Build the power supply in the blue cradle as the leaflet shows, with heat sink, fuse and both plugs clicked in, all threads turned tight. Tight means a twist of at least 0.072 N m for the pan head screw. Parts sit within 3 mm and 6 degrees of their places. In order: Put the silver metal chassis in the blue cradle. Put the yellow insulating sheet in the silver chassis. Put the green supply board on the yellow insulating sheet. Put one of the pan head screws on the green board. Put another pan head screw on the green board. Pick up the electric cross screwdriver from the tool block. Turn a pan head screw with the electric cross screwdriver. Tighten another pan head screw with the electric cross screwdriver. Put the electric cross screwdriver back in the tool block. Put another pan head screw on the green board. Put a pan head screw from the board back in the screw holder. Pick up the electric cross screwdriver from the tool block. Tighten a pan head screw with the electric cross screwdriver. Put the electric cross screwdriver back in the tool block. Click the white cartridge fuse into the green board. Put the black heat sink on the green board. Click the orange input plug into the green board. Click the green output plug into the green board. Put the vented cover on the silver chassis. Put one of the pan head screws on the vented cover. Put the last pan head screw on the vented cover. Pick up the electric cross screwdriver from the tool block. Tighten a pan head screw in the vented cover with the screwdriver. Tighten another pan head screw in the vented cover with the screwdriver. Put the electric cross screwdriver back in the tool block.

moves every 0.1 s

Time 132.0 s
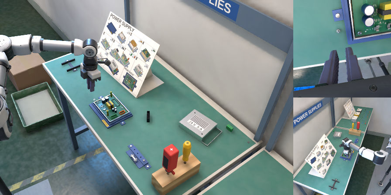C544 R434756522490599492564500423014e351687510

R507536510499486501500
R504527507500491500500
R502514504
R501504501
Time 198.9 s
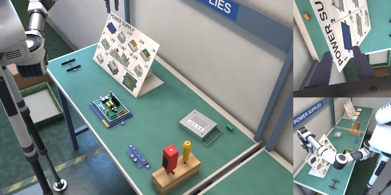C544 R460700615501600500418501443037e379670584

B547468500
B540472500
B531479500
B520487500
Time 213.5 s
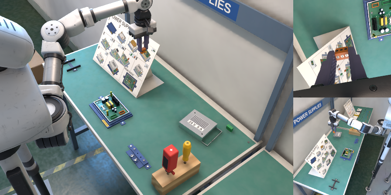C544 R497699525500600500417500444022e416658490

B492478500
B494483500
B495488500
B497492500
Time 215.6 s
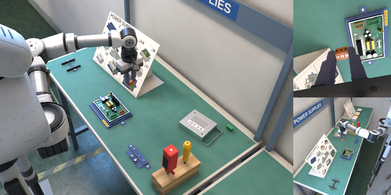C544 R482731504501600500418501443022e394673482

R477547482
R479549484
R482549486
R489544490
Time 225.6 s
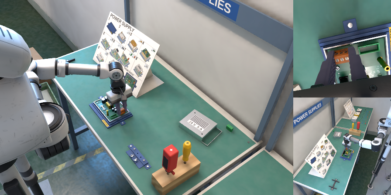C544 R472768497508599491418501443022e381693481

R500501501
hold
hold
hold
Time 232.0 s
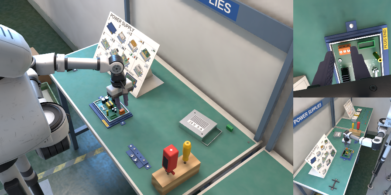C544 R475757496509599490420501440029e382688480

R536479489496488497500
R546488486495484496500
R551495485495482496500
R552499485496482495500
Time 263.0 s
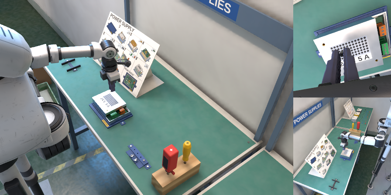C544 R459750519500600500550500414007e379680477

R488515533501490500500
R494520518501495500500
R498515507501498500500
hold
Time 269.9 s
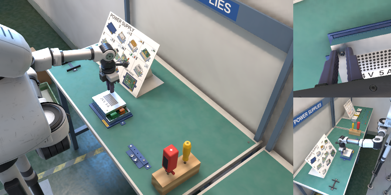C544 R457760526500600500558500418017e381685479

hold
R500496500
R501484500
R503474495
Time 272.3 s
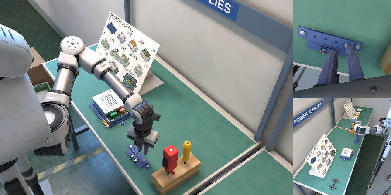C544 R498761432501600500590499456017e432673487

R503514493
R501504498
hold
hold
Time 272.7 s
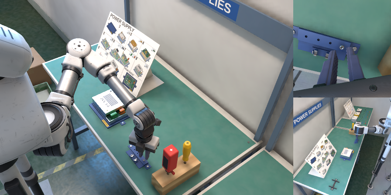C544 R499765430501600500590500457017e435675487

R500509501
R500517501
R500518500
R500514499
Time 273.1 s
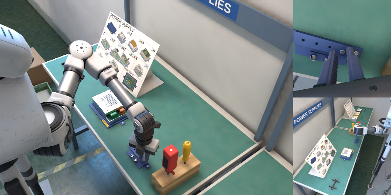C544 R499770431501600500590500457017e437678488

R500508500
hold
hold
R500500500500500500483
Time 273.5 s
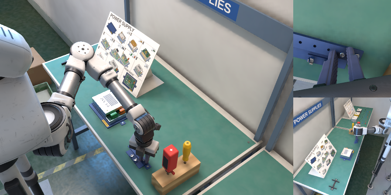C544 R499772431501600500590499457017e437679488

hold
hold
hold
R500499500
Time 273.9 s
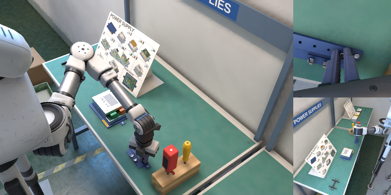C544 R499772430501600500590499457008e437679488

R500494500
R500489500
R500487500
R500488500
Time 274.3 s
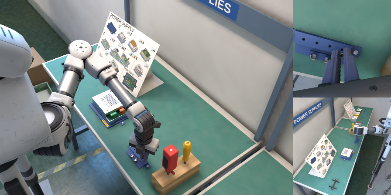C544 R499768431501600500590499457008e436677488

R500492500
hold
hold
hold
R497487505499501500500
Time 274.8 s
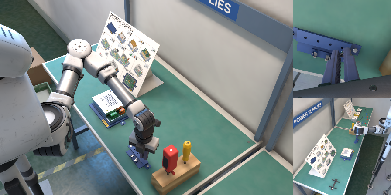C544 R499766431501600500590500457008e436676487

R492474512499502500500
R482472525500505500500e455487500
R473480537500508500500
R468487544500510500500
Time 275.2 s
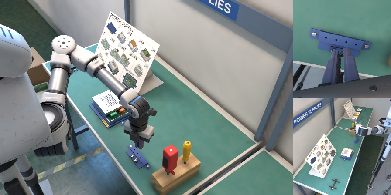C544 R492757440501600500587499451008e419671487

R467491547500511500500
R467493547500512500500
R467494547500512501500
R467494547500512501500
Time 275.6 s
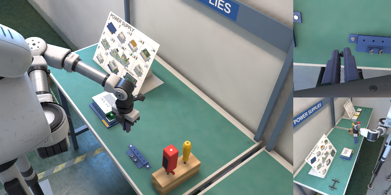C544 R478753459501600499578499438008e393671481

R467493547500512500500
R467493547500512500500
R468494547501512500500
R469498548501512500500
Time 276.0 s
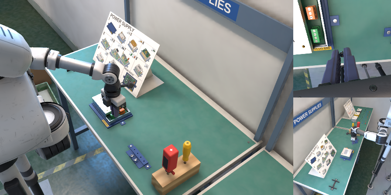C544 R465751479501600499566499425008e376672473

R470503545501511500500
R478514533501507500500
R487522519501504500500
R496517508
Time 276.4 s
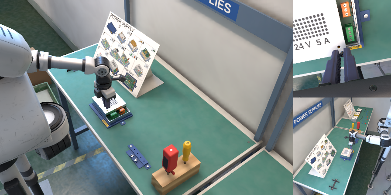C544 R455755493501600500558499418008e369676470

hold
R500501500
hold
R500500500
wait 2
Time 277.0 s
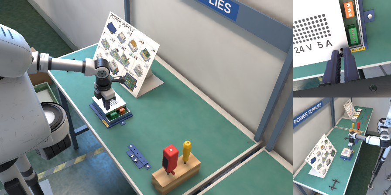C544 R455757493501600500557500418008e369677470

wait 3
R500502500
R500504500
R500505501
R501505501
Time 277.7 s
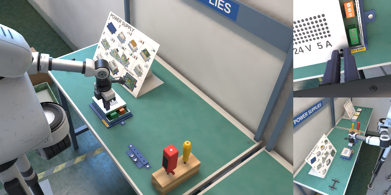C544 R455758493501600500557500418008e369678471

R501505500
R500504500
R500504500
R500504500
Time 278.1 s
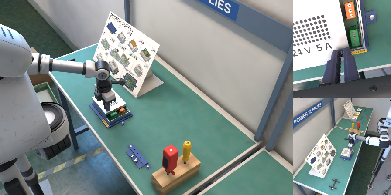C544 R455760494501600500557500418008e370679471

hold
R500500500
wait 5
R500500500500500500510
R500500500500500501509
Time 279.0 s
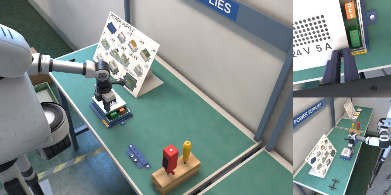C544 R455761494501600500557500418008e370679471

hold
hold
hold
hold
hold
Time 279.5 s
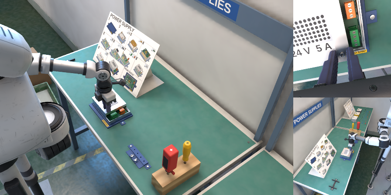C544 R455761494500600500557500418017e370679471

R500493500
R500481499
R503472495
R508468489
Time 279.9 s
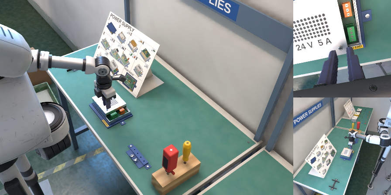C544 R456752492500600501557500418017e370675470

R515469481
R522471472
R526474465e517488507
R529478461e520502514
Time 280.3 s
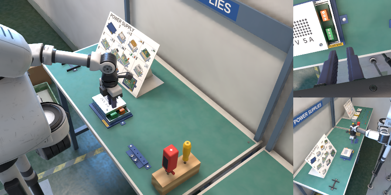C544 R465741480500600501557501418017e375668471

R529481460e524503516
R530482460500500500540
R530482460500500500540e534497516
R530481460499500500540e537501517
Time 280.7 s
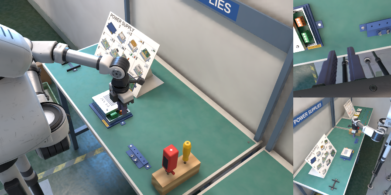C544 R478733464500600501557501418027e387667477

R530482460499500500540e540497515
R530482460500500500530e545497514
R530482460e549501513
R530481460e550495508
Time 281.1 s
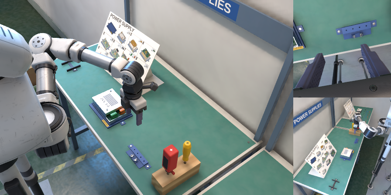C544 R490725447500600501557501418064e405667484

R531481460499499500500e553496506
R530481460e555498503
R531482460e554494498
R530482461e555496494
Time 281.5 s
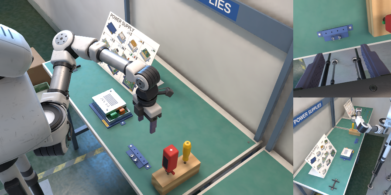C544 R503717431500600500558500419064e427665485

R531482460e556498491
R531482460e553494487
R531485460e554498484
R531489460500501499500e554503482
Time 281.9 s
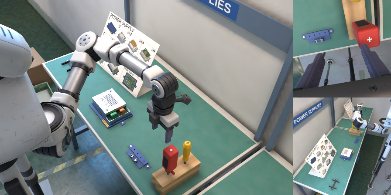C544 R515711414500600500558500419064e450663480

R526501466e544505483
R518512477
R509515488
hold
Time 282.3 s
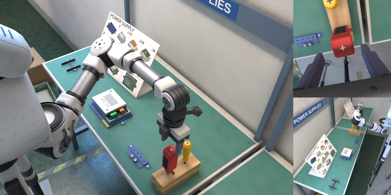C544 R522714405501600500558500418064e464665474

hold
hold
hold
hold
R500510500500499500500
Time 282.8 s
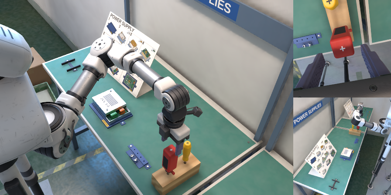C544 R522714405501600500558499418064e464665474

R500520500
R500526499500499500500
R501526500500499500500
R500523500
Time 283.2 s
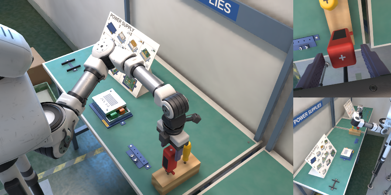C544 R522724405501600500559500419064e464668475

R500519500
R500514500
R500511500
hold
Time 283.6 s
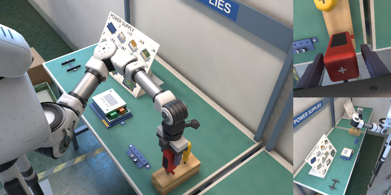C544 R522730405501600500559500419064e465671476

R500502500
hold
R500500500500500500460
R500500500500500500460
R500500500500500500460
hold
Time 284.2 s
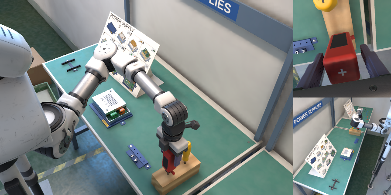C544 R522731405501600500559500419055e465671476

R500500500500500500460
R500500500500500500460
R500500499500500500490
R500500500500500500490
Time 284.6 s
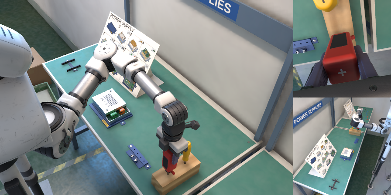C544 R522731405500600500559500419042e465671476

R500496500499500500490
R500489500
R501481500
R501476499
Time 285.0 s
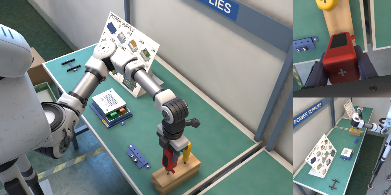C544 R522727405500600500559500419042e465669476

R501471499500500499500
R500466499e497489497
R500465500
R500471500
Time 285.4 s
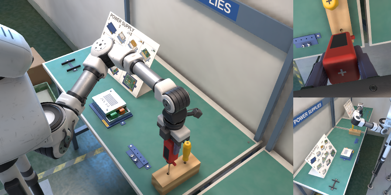C544 R522714405501600500559499419042e464665474

R500481500
R500491500
R500497500
hold
hold
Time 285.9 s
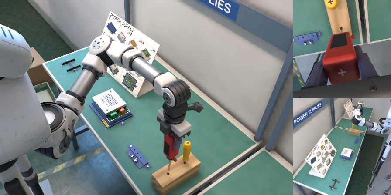C544 R522709405501600500559499419042e463662474

R496488507500499500500
R491477517500498500500
R483477531500496500500
R476485542500494500500
